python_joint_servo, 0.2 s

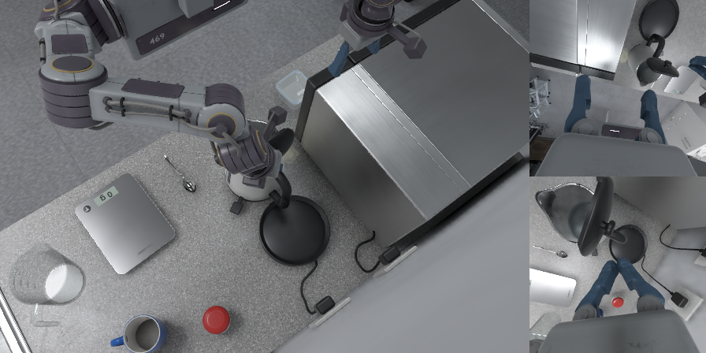R joints 122 18 66 80 61 -42 30, 441 -60 317, -1 35 -94, 75 62 22, 0. L joints 155 0 34 74 71 -76 -39, 399 146 459, 0 0 -100, 0 -100 0, 72. Torso joints 655. Base. Camera 668 -270 1077, -27 24 -93, 58 81 4
right.servo_j([2.131, 0.313, 1.160, 1.400, 1.060, -0.727, 0.524])
right.gripper.move(0.000)
left.servo_j([2.709, 0.003, 0.593, 1.290, 1.243, -1.319, -0.685])
left.gripper.move(0.072)
torso.move(0.655)
base.move(0.000, 0.000, 0.000)

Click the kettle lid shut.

right.servo_j([2.082, 0.340, 1.209, 1.461, 1.031, -0.643, 0.626])
left.servo_j([2.709, 0.004, 0.594, 1.290, 1.243, -1.317, -0.684])
